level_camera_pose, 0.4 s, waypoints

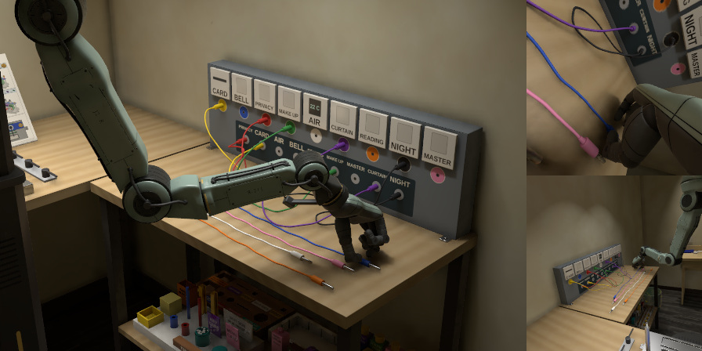R 228 813 1412, 25 89 -37, 71 9 70, 12, tips 22 34 128, 23 78 130, 8 52 89, -14 49 79. Camera 1620, 0 39 92, 100 0 0
R557703603525589463571509570012t500500500i500500500m500500500r500500500

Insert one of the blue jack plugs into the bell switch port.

R558704604531590469571500570012t500499500m500501499r500500499
